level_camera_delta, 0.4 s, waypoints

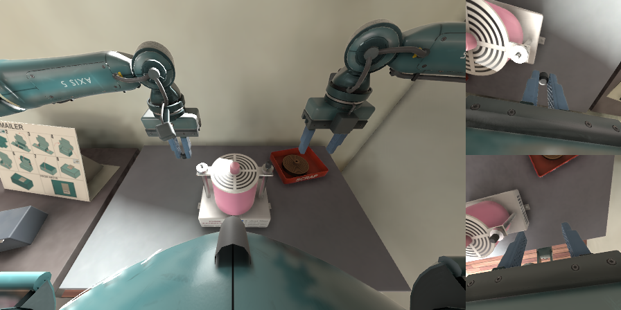R 208 263 280, 0 100 0, 100 0 -1, 59. L -131 292 290, 0 100 0, -100 0 0, 15. Base. Head 0 46. Camera 556, 0 72 70, 100 0 0

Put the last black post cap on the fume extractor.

R555503505500500499500 L546469480500500500485 B500500500
